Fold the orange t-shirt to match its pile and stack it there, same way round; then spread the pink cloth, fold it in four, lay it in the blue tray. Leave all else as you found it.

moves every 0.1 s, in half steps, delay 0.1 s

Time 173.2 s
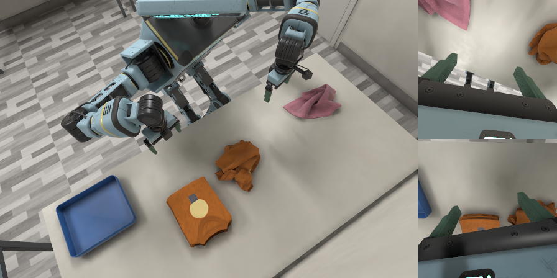C564 R447703345500600499569500572110e376678352 L554700398500600500431501427110e580653469

hold
E510500
E533500
E566501
E598501
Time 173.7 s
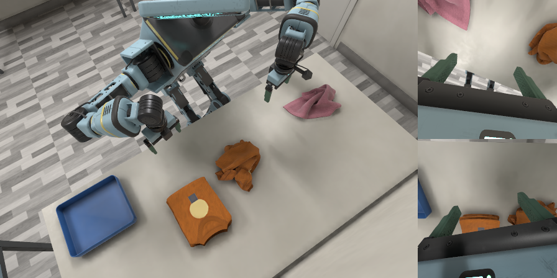C564 R447703345500600499569500572110e376678352 L554700398500600500431501427110e580653470

E621501
E628501
E619501
E594501
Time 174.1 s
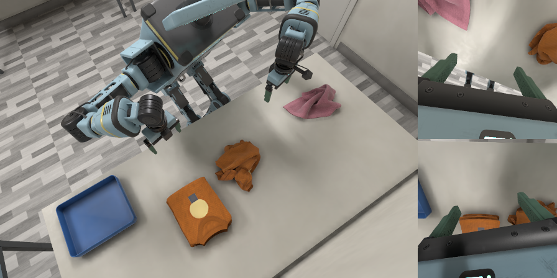C564 R447703345500600499569500572110e376678352 L554700398500600500431501427110e580653470

E559501
hold
hold
hold
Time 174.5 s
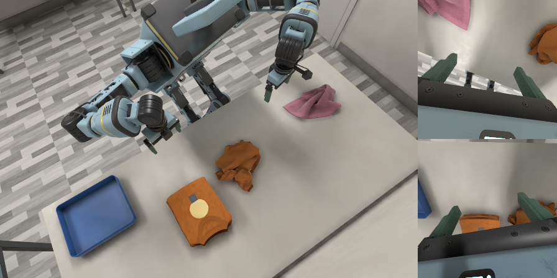C564 R447703345500600499569500572110e376678352 L554700398500600500431501427110e580653470

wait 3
B500500499
B500500491
B500500475
B500500457
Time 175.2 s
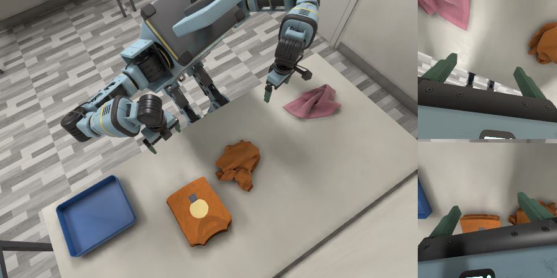C564 R446703345500600499570500572110e375678353 L553700397500600500431500428110e580653468

B500500446
B500500442
B500500447
B500500458
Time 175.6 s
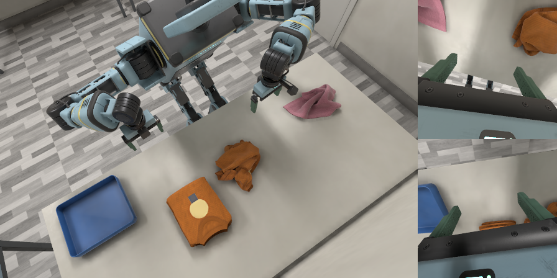C564 R426703348500600499580500560110e357678367 L539700383500600500421501439110e576653450

B500500475
hold
hold
hold
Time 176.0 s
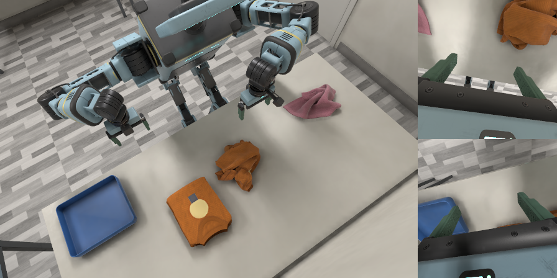C564 R414703352500600499585500553110e348678376 L531700376501600500416501446110e573653439

hold
hold
R524504492500514500460 L511500512504488505460
R548506483500530500460 L521502523507478511500
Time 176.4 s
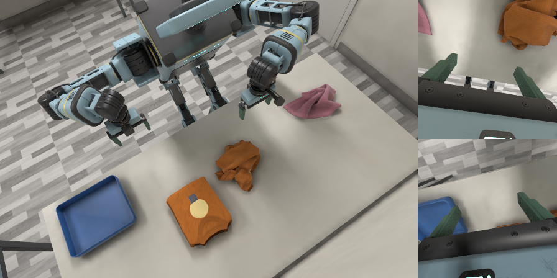C564 R415703351500600499585500553110e348678375 L531700376501600500416501446110e574653440

R558506480500534500460 L528502527509474513500
R556506479500534500460 L526502526510474514500
R553506479500536500470 L523500527510474514500
R555508480500536500500 L523500527509472513500
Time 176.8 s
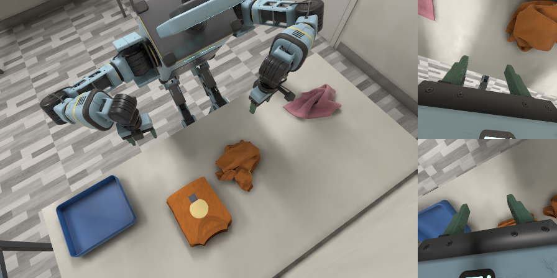C564 R426704347500600499595500532066e356674367 L536700382491599506427497431070e579655445

R555506480500534500500 L524500525509472513500
R555506480500534500500 L524502525509474513500
R554508482500534500500e544480476 L524502525509476513500e524506529
R554508482501534498500 L524500525509474513500e521504530
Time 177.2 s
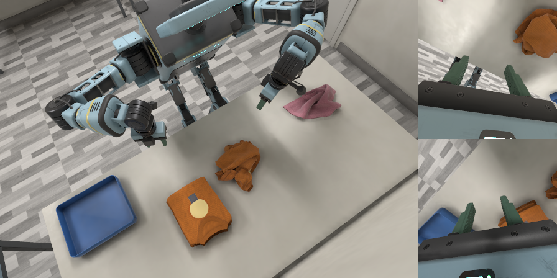C564 R438706343499600500600501505050e366670360 L542700387480598509443496418070e586658451

R555506480500534500500 L523498524509474513500
R555508480500534500500 L523500524509474513500
R554508482500534500500 L524502522510474514500
R551508483500534500500 L522502521509474513500
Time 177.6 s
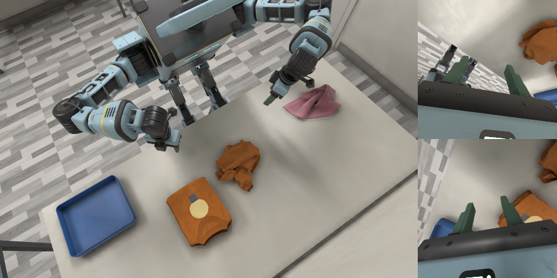C564 R451707338499600500598501479050e377666354 L547700393469594510461497408070e591660459

R553510484500534500500 L522502521508474514500
R552512485498534499500 L520500520504474517500
R552514485498532499500 L520500517500474519500
R551514487500532500500e547490489 L519502515499474521500
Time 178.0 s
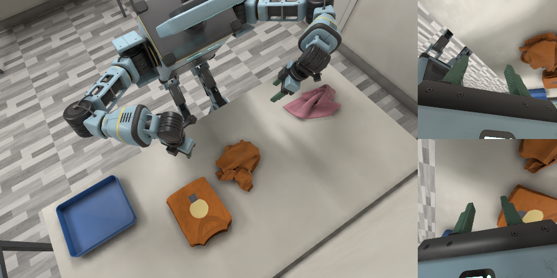C564 R462709335500600500589500454050e388665350 L552700397456590507481499402070e595664467

R551514490500534500500 L519502515498474522500e519518552
R550514489500534500500 L518502513496474521500
R550516489500532500500 L518502513496474521500
R550518489500532500500 L519504512496472521500
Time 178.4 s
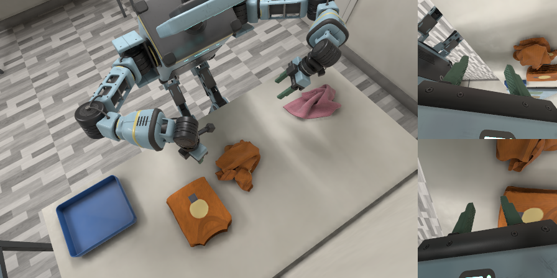C564 R473713332500600500574500433050e399663348 L556701401442581495502495400070e600668478

R549516491500532500500 L519502512495472523500
R549516491500532500500 L519502512495474523500
R549516491498532499500 L519502512496474521500
R549518491498532499500 L521502511496474521500
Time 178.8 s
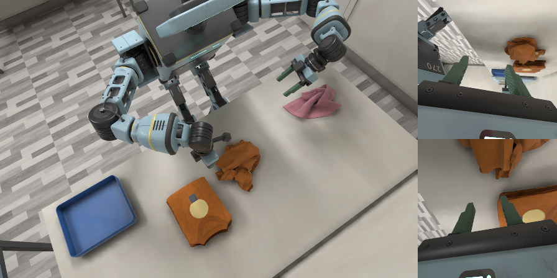C564 R484716329500600500555501416050e410664347 L560701403432570479523494403070e602674491

R549518491500532500500 L521500511496474521500
R549516491500534500500 L521502511498474522500
R549516491500534500500 L520502513498474522500
R546516491500530500500 L519502512497476519500
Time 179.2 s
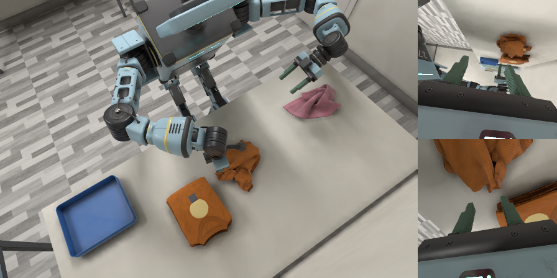C564 R495720327500600500532500405050e421666347 L564702406427558463543497410070e602679503

R529510495500518500500 L512500507497484512500
hold
L498500499
hold
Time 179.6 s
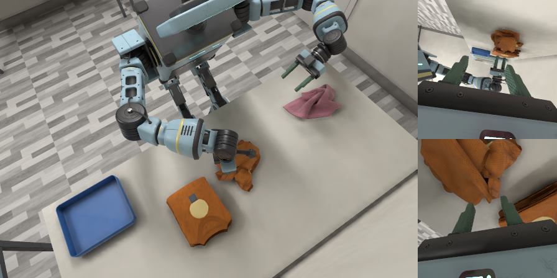C564 R502722326500600500518500402050e428667348 L567702408427550453554500416070e601681510

R499502502500498500472
R497512505500490500500
R494524506500480500500
R493530507500476500500
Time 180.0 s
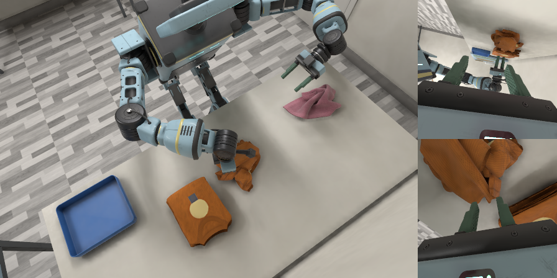C564 R501723326500600500521500402028e427667347 L567702408427550453554500416070e602681510

R493528507498478499500
R496528507500484500500
R497530505500490500500
R499532502e497506498
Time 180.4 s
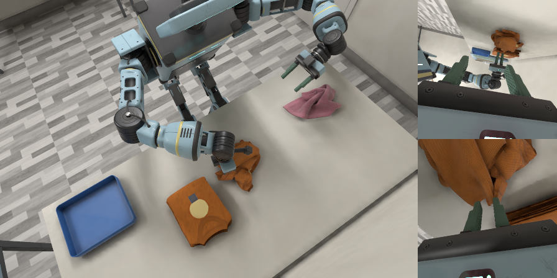C564 R500730328500600500536500407022e425670346 L567702408427550453554500416070e602681510

R499530502
R499530502
R500528500
R500518500
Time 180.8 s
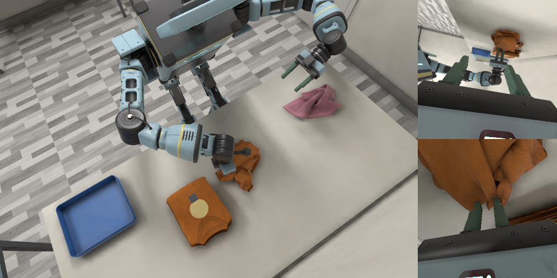C564 R500736328500600500538500408022e425673346 L567702407427550453554500416070e602681510

hold
hold
hold
R500506500
R502514501
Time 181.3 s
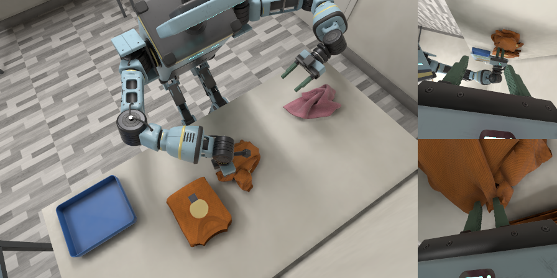C564 R500739328500600500538500407022e425674346 L567702407427550453554500416070e602681510

R502518501
R503516499
hold
hold
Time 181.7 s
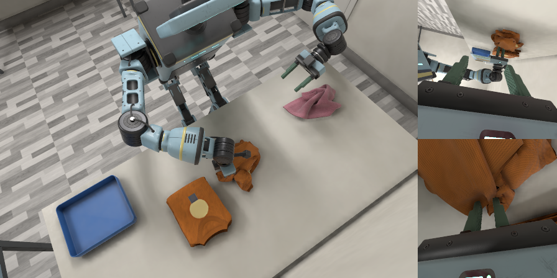C564 R500742328500600500538500407022e426675346 L567702407427550453554500416070e602681510

R500500500
hold
R500500500500500500496
hold
R500500500500500500496
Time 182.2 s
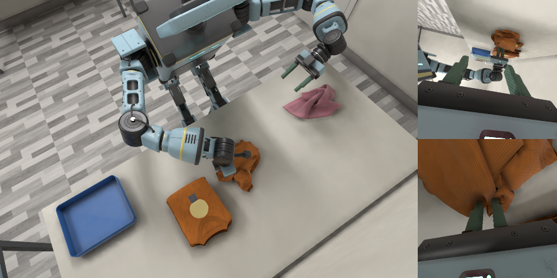C564 R500742328500600500538500407018e426676346 L567702407427550453554500416070e602681510

hold
R500500500500500500496
hold
R500500500500500500497
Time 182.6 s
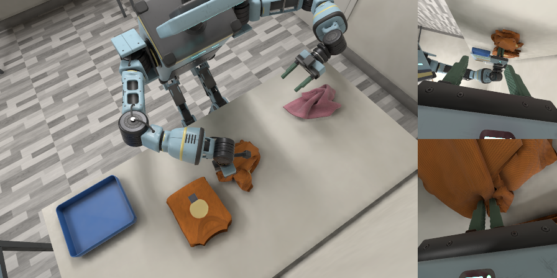C564 R500742328500600500538500407010e426676346 L567702407427550453554500416070e602681510

hold
R500502500500500500497
hold
hold
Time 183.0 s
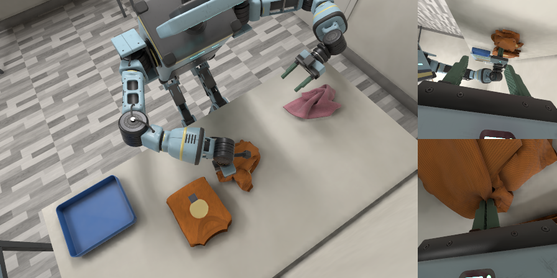C564 R500742328500600500538500407002e426676346 L567702407427550453554500416070e602681510

hold
R502476501
R502452504
R503444507501498498500
R506446509503498495500
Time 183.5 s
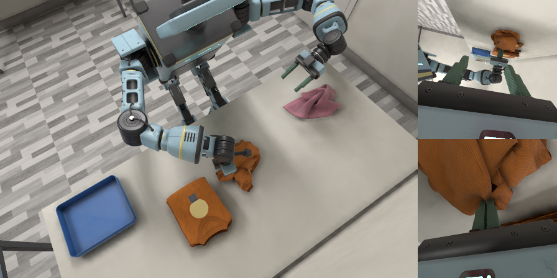C564 R500737329500600499538500407002e426673346 L567702407427550453554500416070e602681510

R509448513506498490500
R512446515508496484500
R512446515509496482500
R510448514508498484500
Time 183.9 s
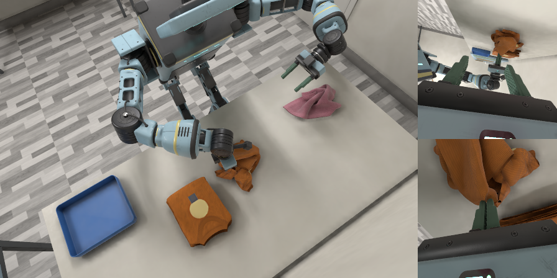C564 R502725331508600503540500408002e423670346 L567702407427550453554500416070e602681510

R511448516508498484500e483484501
R511446516508496484500e482480503
R509446515508496484500e485484502
R509448515507496485500e487490501
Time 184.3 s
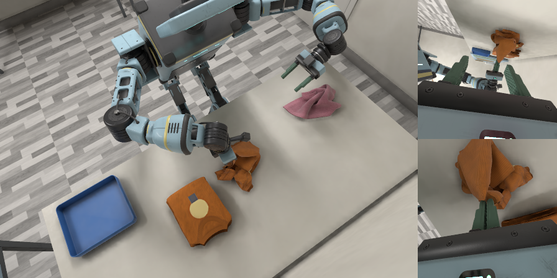C564 R505713335520597510542500409002e419666346 L567702407427550453554500416070e602681510

R512446515507496485500
R511446516508498484500
R509448515508498484500
R508450514507496485500
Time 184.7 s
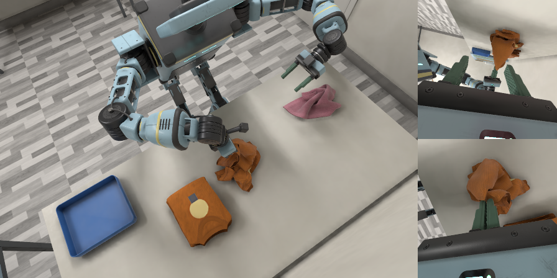C564 R507702338531594516545500410002e416664347 L567702407427550453554500416070e602681510

R506470509505498492500
R503490502
hold
hold
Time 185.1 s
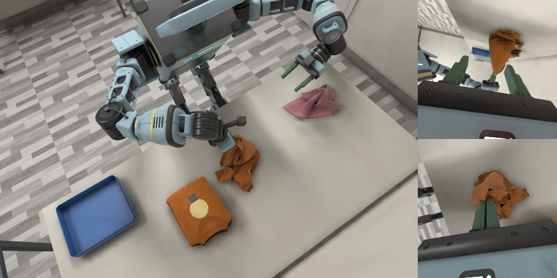C564 R508695340537591519546500411002e415663347 L567702407427550453554500416070e602681510

hold
hold
hold
hold
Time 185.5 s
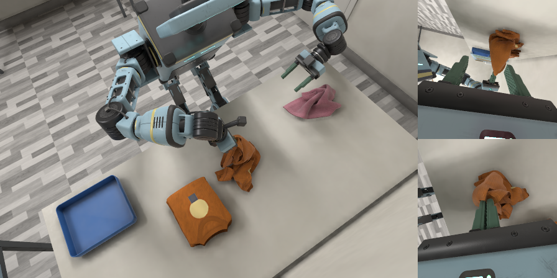C564 R508695340537591519546500411002e415663347 L567702407427550453554500416070e602681510

hold
hold
hold
hold
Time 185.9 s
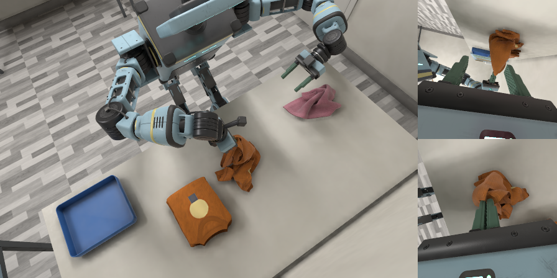C564 R508695340537591519546500411002e415663347 L567702407427550453554500416070e602681510

hold
hold
hold
hold
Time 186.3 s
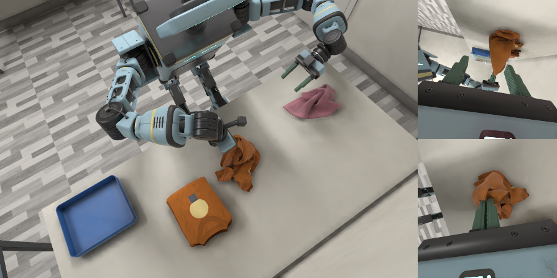C564 R508695340537591519546500411002e415663347 L567702407427550453554500416070e602681510

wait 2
R500496500 L500496500
R500488500e501502498 L500488500e499496497
R499474502e503498499 L500476500e498494499
R500466500498500499500e504488500 L500466500e499488497
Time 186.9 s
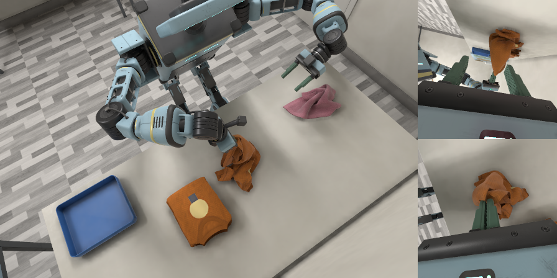C564 R508694340537591519546500411002e415664347 L567701407427550453554500416070e602681510

R500460500e506484502 L499458502e499488494
R500448500e508474503 L500450500498500499500e498480496
R500452500e507468504 L500454500e498472496
R500458500e504468505 L500458500e498472496
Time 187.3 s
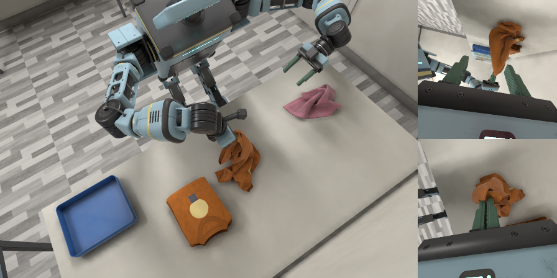C564 R508684341538591519546499411002e417659347 L567691408427550453554499416070e601677509

R500464500e502472504 L500464500e498474496
R500462500e502468504 L498462499e497472498
R500454500e503462507 L498454499e497468498
R500454500498500499500e501462506 L500456500e497464498
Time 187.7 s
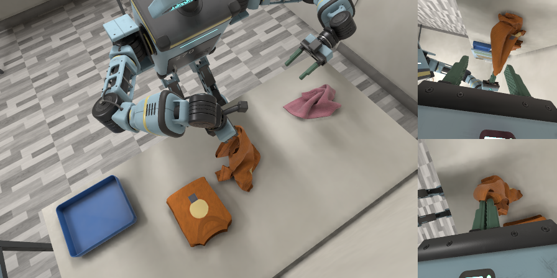C564 R508675341538591519546499411002e417652348 L567682408427550453554499416070e601671508

R499460502e500466507 L502462501498500499500e496466500
R499456502e502462508 L500456500e496466500
R500456500e504460509 L499456502e495466497
R500458500e502460511 L499458502e494466498
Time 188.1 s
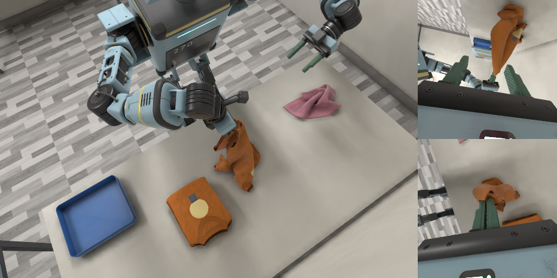C564 R508665341538591518546498411002e418643350 L567672408428550453554498416070e600663508

R502454501e501456513 L500456500e492462497
R502456501499498497500e500454514 L500456500e492460497
R500458500e500456514 L499458502e491462499
R500460500500500500500e504458517 L500462500e489466498
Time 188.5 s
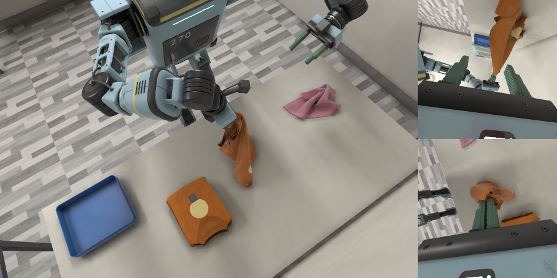C564 R508655341539590518546498411002e419634353 L567662408427550453554498416070e598655508

R500462500e506460520 L500464500e488466497
R500464500e507458523 L500464500e486466496
R500472500e507460526 L500470500e484472495
R501486498502500501500e511470528 L499484497502500501500e483480494
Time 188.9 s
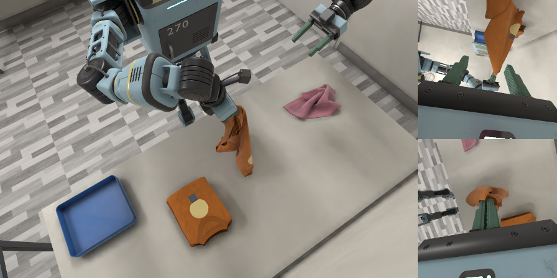C564 R508646341539591518546498411002e420624357 L567653408427550453554498416070e596647507

R502498497e512486519 L502496497e486494491
R502510497502500501500 L502508497502500501500e493508493
Le499510494
R500494500500500500500 L500494500500500500500
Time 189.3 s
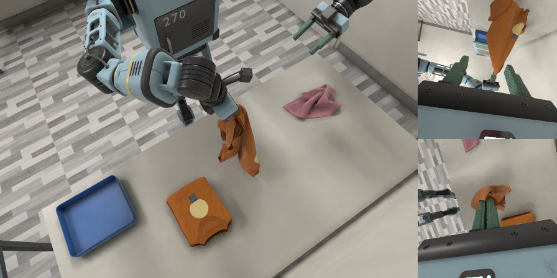C564 R508646340537591519546500411002e422621361 L567653407427550453554500416070e592646506

hold
R499494502
hold
hold
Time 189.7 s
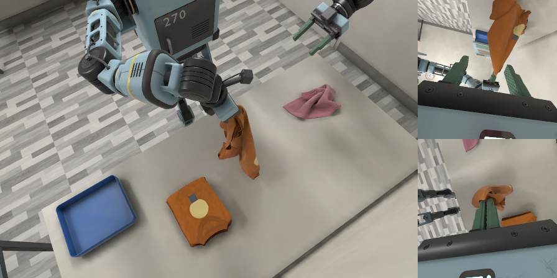C564 R508646340537591520546500411002e422621361 L567652407427550454554500416070e592646505

hold
hold
hold
hold
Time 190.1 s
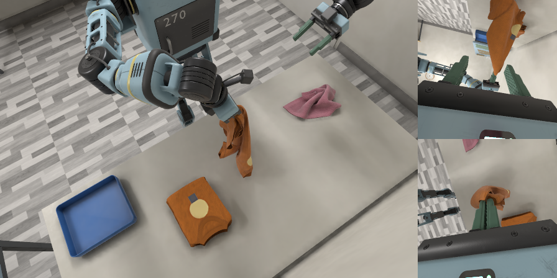C564 R508645340537591520546500411002e422621361 L567652407427550454554500416070e592646505

hold
hold
hold
hold
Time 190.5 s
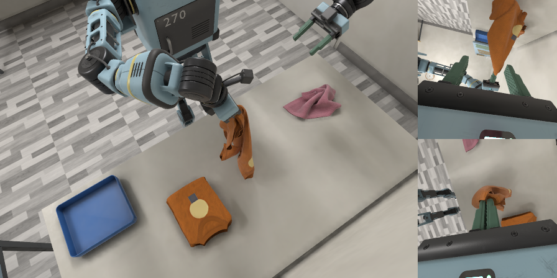C564 R508645340537591520546500411002e422621361 L567652407427550454554500416070e592646505

hold
hold
hold
hold
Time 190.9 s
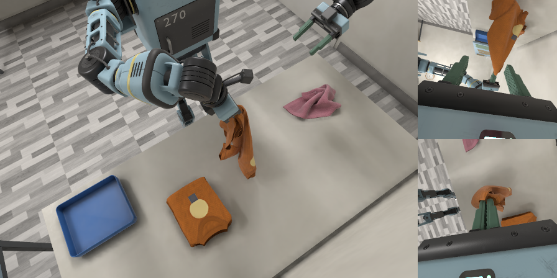C564 R508645340537591519546500411002e422621361 L567652407427550454554500416070e592646505

hold
hold
hold
hold
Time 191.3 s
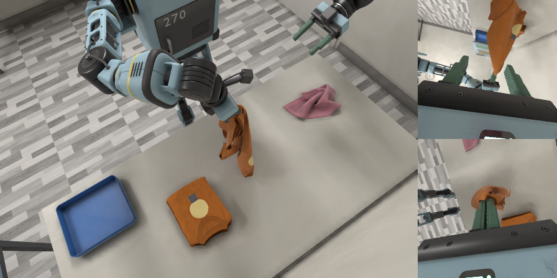C564 R508645340537591519546500411002e422621361 L567652407427550453554500416070e592646506

hold
hold
hold
hold
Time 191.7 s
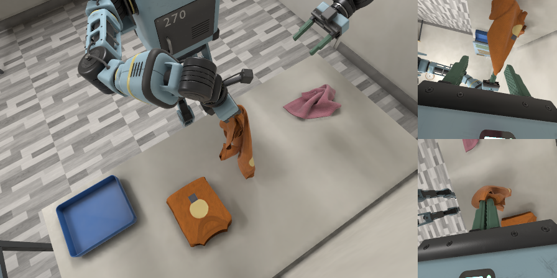C564 R508645340537591519546500411002e422621361 L567652407427550453554500416070e592646506

hold
hold
hold
hold
